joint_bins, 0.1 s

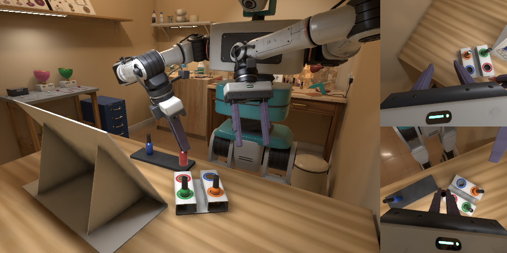R joints 71 36 -70 98 96 -99 -83, 398 -115 118, -29 20 -94, 57 82 -1, 15. L joints 104 11 -103 127 81 -100 -32, 354 81 154, 40 29 -87, 55 -83 -2, 66. Torso joints 367. Camera 934 194 413, -83 -44 -35, -47 88 0

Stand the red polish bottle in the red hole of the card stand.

129 121 128 116 126 129 130 0 128 128 128 128 128 128 128 131 128
